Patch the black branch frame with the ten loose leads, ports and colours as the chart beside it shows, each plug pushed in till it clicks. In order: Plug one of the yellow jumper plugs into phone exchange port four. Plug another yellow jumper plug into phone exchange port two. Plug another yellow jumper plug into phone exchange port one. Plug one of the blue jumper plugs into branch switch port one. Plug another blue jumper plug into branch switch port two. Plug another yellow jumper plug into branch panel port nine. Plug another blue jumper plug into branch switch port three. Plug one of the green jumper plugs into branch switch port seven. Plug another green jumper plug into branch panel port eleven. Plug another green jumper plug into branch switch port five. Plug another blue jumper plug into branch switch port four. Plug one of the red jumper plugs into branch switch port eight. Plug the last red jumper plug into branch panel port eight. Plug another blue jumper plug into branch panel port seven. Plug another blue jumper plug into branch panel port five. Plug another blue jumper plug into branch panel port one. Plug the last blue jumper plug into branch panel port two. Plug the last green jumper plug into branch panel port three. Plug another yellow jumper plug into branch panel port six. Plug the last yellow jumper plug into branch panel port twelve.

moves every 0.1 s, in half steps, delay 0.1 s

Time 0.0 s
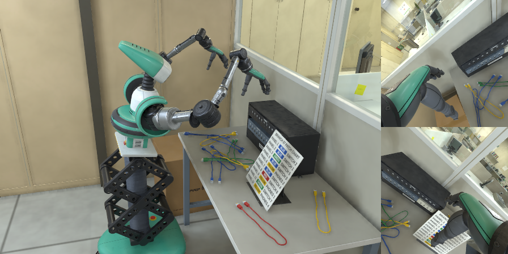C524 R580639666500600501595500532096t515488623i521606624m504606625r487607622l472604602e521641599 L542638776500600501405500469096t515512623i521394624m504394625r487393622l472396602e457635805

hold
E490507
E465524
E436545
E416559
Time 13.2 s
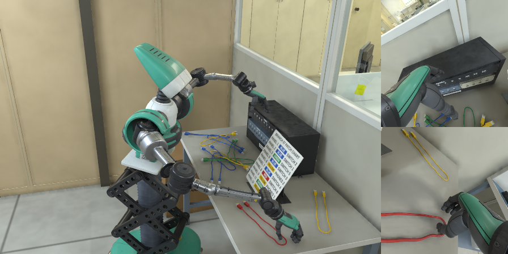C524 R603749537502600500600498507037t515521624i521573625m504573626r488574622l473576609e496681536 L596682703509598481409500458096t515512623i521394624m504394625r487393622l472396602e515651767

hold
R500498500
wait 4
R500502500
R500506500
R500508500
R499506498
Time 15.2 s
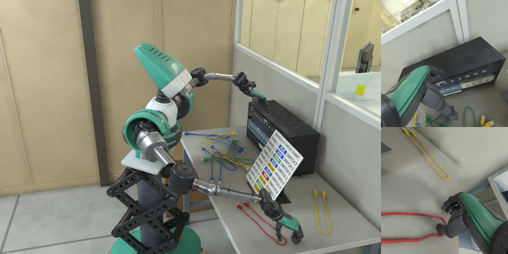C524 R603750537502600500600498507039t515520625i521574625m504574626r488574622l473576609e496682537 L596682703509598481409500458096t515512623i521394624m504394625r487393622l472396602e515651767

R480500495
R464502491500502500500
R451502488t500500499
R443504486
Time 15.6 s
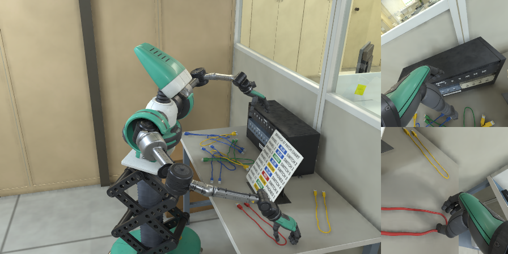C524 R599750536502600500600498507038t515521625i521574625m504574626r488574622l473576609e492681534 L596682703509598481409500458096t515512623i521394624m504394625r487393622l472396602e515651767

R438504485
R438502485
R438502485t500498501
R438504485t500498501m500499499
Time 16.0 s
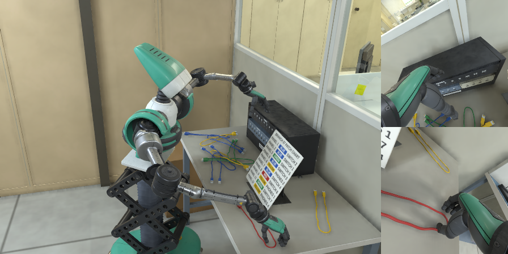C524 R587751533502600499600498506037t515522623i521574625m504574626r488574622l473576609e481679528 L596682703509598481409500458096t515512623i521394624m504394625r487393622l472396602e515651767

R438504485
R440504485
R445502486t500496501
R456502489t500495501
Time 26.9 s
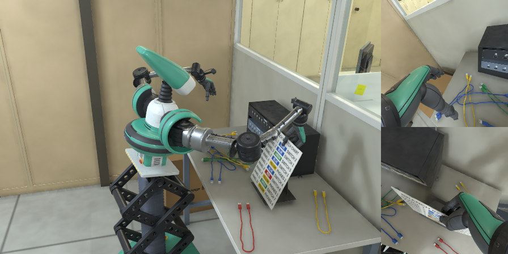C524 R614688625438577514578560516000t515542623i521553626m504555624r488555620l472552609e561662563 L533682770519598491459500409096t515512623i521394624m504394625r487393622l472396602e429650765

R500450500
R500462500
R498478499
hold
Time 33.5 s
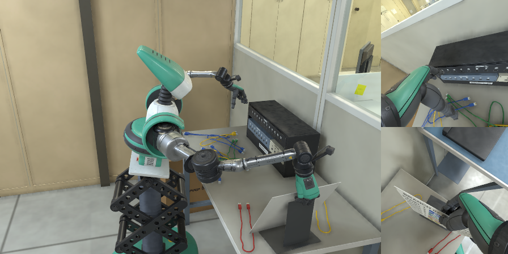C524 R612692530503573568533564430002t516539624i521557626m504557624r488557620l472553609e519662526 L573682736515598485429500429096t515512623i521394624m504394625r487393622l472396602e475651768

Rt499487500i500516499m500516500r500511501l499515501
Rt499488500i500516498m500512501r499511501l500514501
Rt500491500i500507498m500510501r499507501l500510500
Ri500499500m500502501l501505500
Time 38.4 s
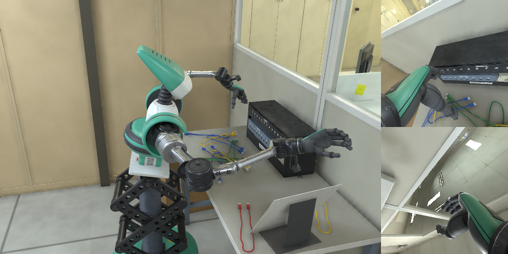C524 R634641522549478415579469553040t515519624i521574625m504574625r487575622l472577609e512669522 L573682736515598485429500429096t515512623i521394624m504394625r487393622l472396602e475651768

R497502596402458517500e461510482
R487518597398460517500e463508485
R479534599396462517500e465504487
R475546600392464514500
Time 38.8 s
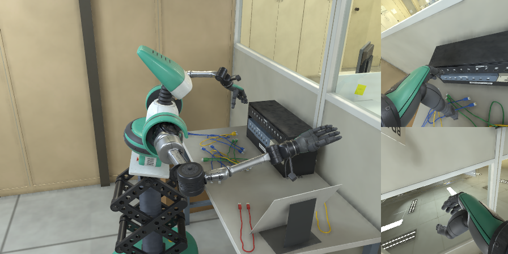C524 R634641544572441463560526576040t515519624i521574625m504574625r487575622l472577609e505671519 L573682736515598485429500429096t515512623i521394624m504394625r487393622l472396602e475651768

R473542602387464506500
R471538600384464494500
R469538594383462485500
R465542579385460480500
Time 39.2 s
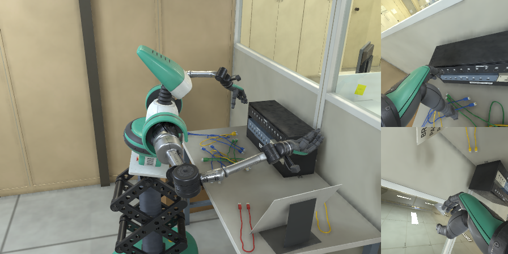C524 R628650568573440533545578544040t515519624i521574625m504574625r487575622l472577609e502672518 L573682736515598485429500429096t515512623i521394624m504394625r487393622l472396602e475651768

R458550562392458478500e510510505
R456558544398456479500e511516507
R453564528403456481500e511518507
R453564512409456484500e511514507
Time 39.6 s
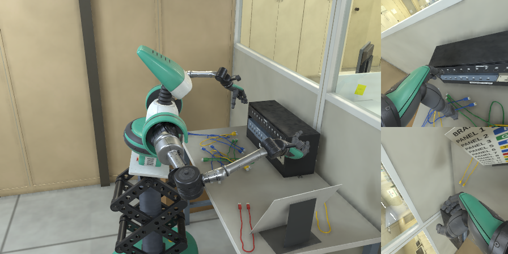C524 R618662582548478585553585492040t515519624i521574625m504574625r487575622l472577609e503675519 L573682736515598485429500429096t515512623i521394624m504394625r487393622l472396602e475651768

R452564502413454486500e509514507
R448558495417456488500e511510507
R442552495417460490500e508508505
R443542491419466491500e506504503
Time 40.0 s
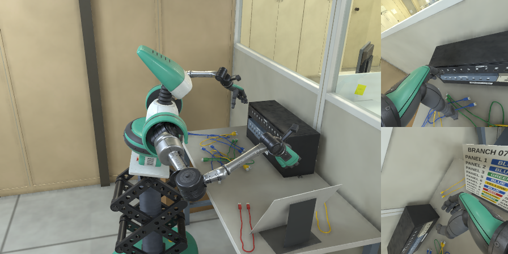C524 R607677582519532593567564463040t515519624i521574625m504574625r487575622l472577609e505677520 L573682736515598485429500429096t515512623i521394624m504394625r487393622l472396602e475650768

R449526485422472491500e506500503
R456516478428478492500e506498503
R462506474434484492500e506498503
R466500471442490493500e506500503
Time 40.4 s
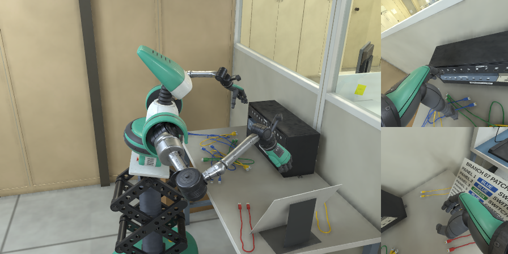C524 R596685578508576565579535450040t515519624i521574625m504574625r487575622l472577609e506677520 L573682736515598485429500429096t515512623i521394624m504394625r487393622l472396602e475651768

R470492471448494493500e502500500
R474488472456496494500e504500502
R478486474462498495500e504500502
R480488478468500497500e502502500
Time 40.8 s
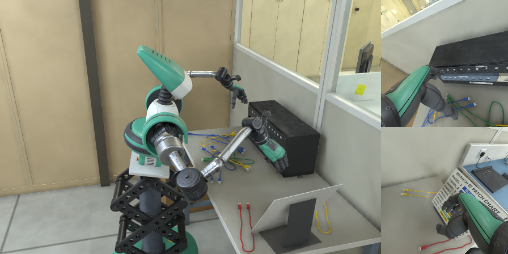C524 R590684570510593535582512444040t515519624i521574625m504574625r487575622l472577609e506677520 L573682736515598485429500429096t515512623i521394624m504394625r487393622l472396602e475651768

R484486482474500498500e506500503
R487488487482500498500e504500502
R493494489488500499500e500502500
R497496494494500499500
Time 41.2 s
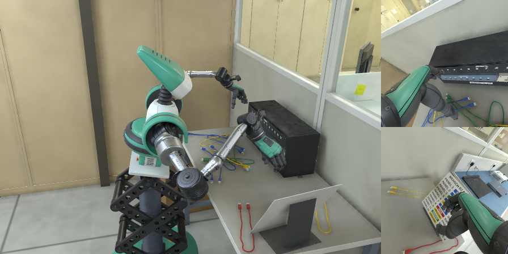C524 R587682566512597519582501443040t515519624i521574625m504574625r487575622l472577609e507677520 L573682736515598485429500429096t515512623i521394624m504394625r487393622l472396602e475651768

hold
hold
hold
R498500500
hold
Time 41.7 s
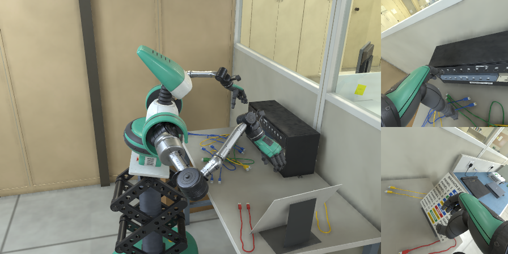C524 R587682565512598517582500443040t515519624i521574625m504574625r487575622l472577609e507677520 L573682736515598485429500429096t515512623i521394624m504394625r487393622l472396602e475651768

Li499500500m500509500r500502500
Li497500500m500530494r500525500l501510505
Li495500500m501553474r501555484l504540505
Li495500500m502551453r502559459l507562483
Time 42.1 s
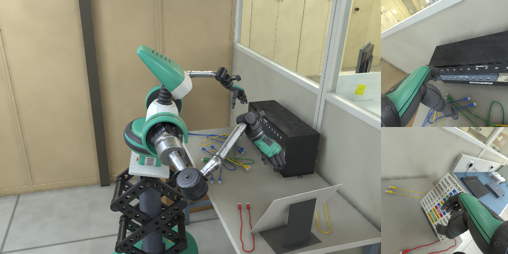C524 R587682565512598517582500443040t515519624i521574625m504574625r487575622l472577609e506677520 L573682736515598485429500429092t515512623i519394624m504415622r487409622l472402605e475651768

Lm502530457r502538446l506552457
Lm501509475r501513462l503524456
Lr501501484l500502475
Ll500499491
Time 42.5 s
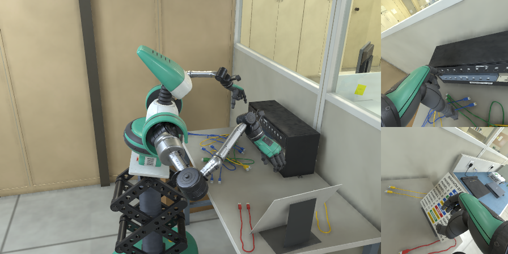C524 R587682565512598517582500443040t515519624i521574625m504574625r487575622l472577609e506677520 L573682736515598485429500429072t515512623i515395624m506456575r490460568l479462566e475651768

Lr500500499l500499497
Lr500500499 B500505503
Ll501500499 B499515508
B497528514
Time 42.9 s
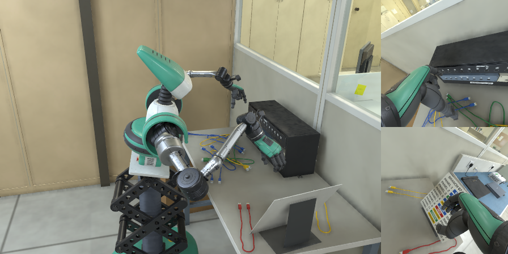C524 R587682567512598518583501443040t515519624i521574625m504574625r487575622l472577609e507677521 L572682737515598486430500429072t515512623i515395624m506456575r490460566l478461561e474651769

B496538519
B496546523
B495552526
B495554527
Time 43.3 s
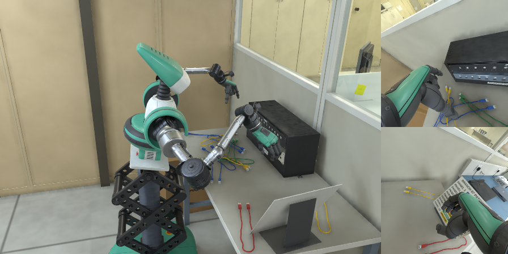C524 R588681591511598518586500448040t515519624i521574625m504574625r487575622l472577609e510677538 L563682760516598486434500425072t515512623i515395624m506456575r490460566l479461560e465651784

B495553527
B495550525
B496544522
B497534518
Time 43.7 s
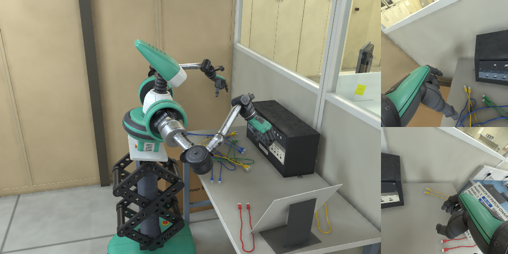C524 R587681623509598519589500455040t515519624i521574625m504574625r487575622l472577609e513677564 L549682789517598487439500420072t515512623i515395624m506456575r490460566l479461560e450651805

B498523512
hold
hold
hold
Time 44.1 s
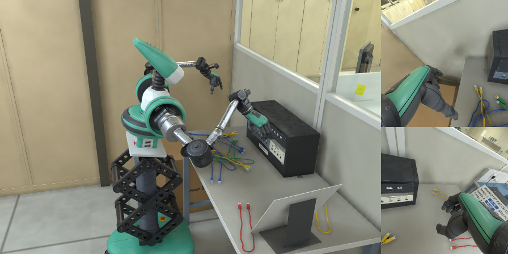C524 R586681634509598519590500457040t515519624i521574625m504574625r487575622l472577609e514677576 L544682800517598487442500419072t515512623i515395624m506456575r490460566l479461560e442651815

R501502496500500500500
hold
hold
hold
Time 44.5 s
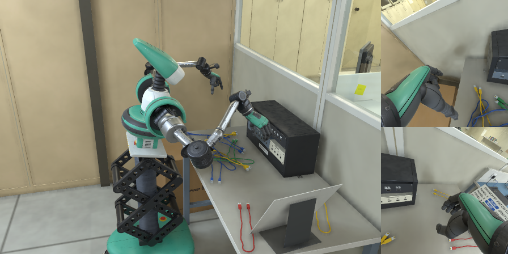C524 R586682634509598519590500457040t515519624i521574625m504574625r487575622l472577609e514677576 L544682799517598488442500419072t515512623i515395624m506456575r490460566l479461560e442651815

R501500498
hold
hold
hold
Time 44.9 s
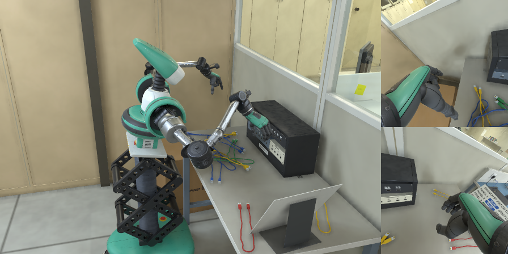C524 R586682633509598519590500457040t515519624i521574625m504574625r487575622l472577609e514677576 L544682799517598488442500419072t515512623i515395624m506456575r490460566l479461560e442651815

hold
hold
hold
hold
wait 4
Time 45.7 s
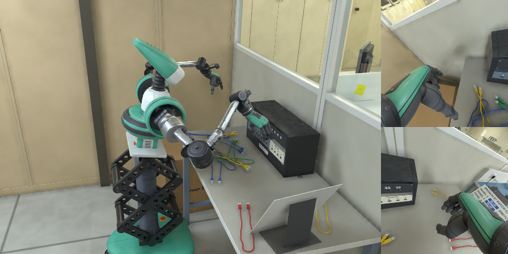C524 R586682633509598519590500457040t515519624i521574625m504574625r487575622l472577609e514677576 L544682799517598488442500419072t515512623i515395624m506456575r490460566l479461560e442651815

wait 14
L504506486498502499500t500495502i500511502
L508514471499504498500t500489502i500517502e510502501
L514524446497508495500t500489501i500516501e520504501
L520536425495510495500t500488500i500511500e529500501
L526544401494512492500t500490500i500511500e542490499
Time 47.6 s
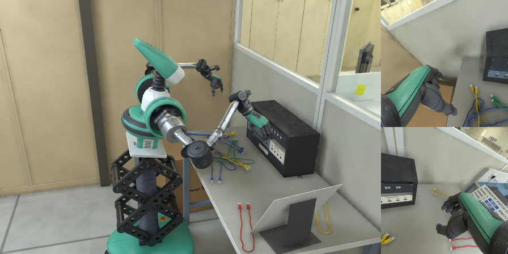C524 R586682634509598519590500457040t515519624i521574625m504574625r487575622l472577609e514677576 L546685793518597486439500420054t515503625i515410626m506456575r490460566l479461560e444651815

L529552388492514490500t500489500i500512500e553484495
L531554382492516490500t500489500i500511500e565478490
L531554380492516490500t500490500i500512500e574472484
L531556380492516490500t500490500i500506500e584474479
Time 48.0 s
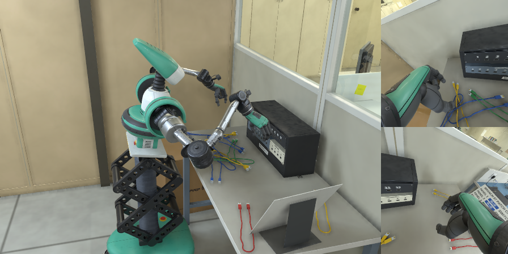C524 R586682633509598519590500457040t515519624i521574625m504574625r487575622l472577609e514677576 L552695771523595480432501427034t515490625i515424626m506457575r490460566l479461560e455647814

L531556382490516489500t500491500i500506500e591480470
L531554382490516489500t500490500
L529556381490516491500t500493498i501512497m500500499r500500499l500500499
L529554381490516491500t500499500i500501500m500499500r499500500
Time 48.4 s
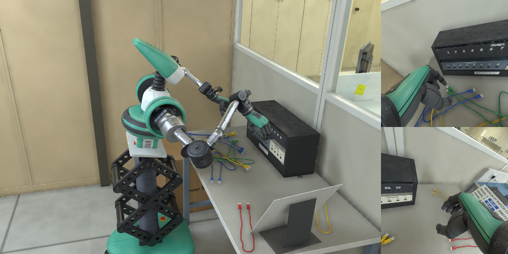C524 R586682633509598519590500457040t515519624i521574625m504574625r487575622l472577609e514677576 L558706746526592472424502435019t515478625i515432626m506457574r490460566l479461560e474643808

L531554382490516491500t500497499i500502499m500499500r499500500e598516443
L531554382490516491500t501487497i501509497m500500498r500500498l500500498
L531554382490516491500t500499500i500498500m500501500r501500500l500500501
L531552382490516491500i499495501l500500501
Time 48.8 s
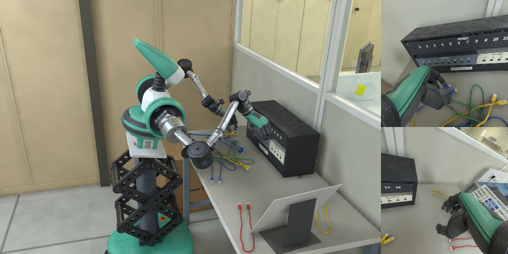C524 R586682633509598519590500457040t515519624i521574625m504574625r487575622l472577609e515678576 L564718721527589462417501444009t515471623i516438624m506456574r490460565l479461559e494647796

L528554383492516492500t499506502
L528554392492514492500e560548423
L527552404492510492500e548546426
L524546426493508494500
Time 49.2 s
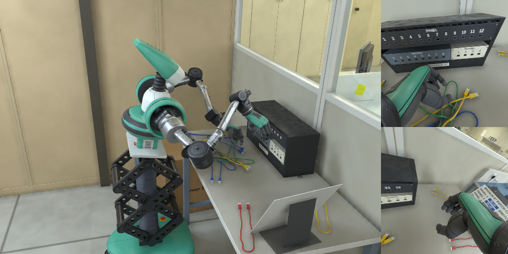C524 R586682634509598519590500457040t515519624i521574625m504574625r487575622l472577609e514678576 L570729696526585454412502453013t515474624i515434625m506457574r491460566l478461560e509657781

L518544449
L515528473499502498500
L509518488
L505508497
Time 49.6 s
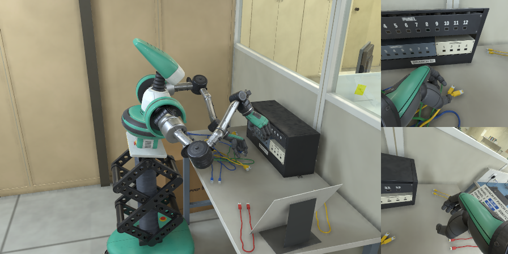C524 R586682633509598519590500457040t515519624i521574625m504574625r487575622l472577609e514677576 L573738684526582450410503457013t515474625i515434625m506457574r491460566l478461560e514664771

hold
hold
hold
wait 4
L503506495t500498500
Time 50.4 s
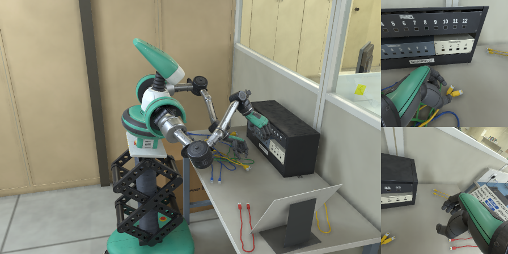C524 R586682633509598519590500457040t515519624i521574625m504574625r487575622l472577609e514677576 L574739683527582450410503457013t515474625i515434625m506457574r491460566l478461560e515665770

L508516486t501492498i501504499m500500499l500500499
L513530474499502498500t500498500i500500501m500499500l501500500
L514538469499504498500t500496499i500502500
L511542472t501491498i501509498m500500498r499499498l500500498
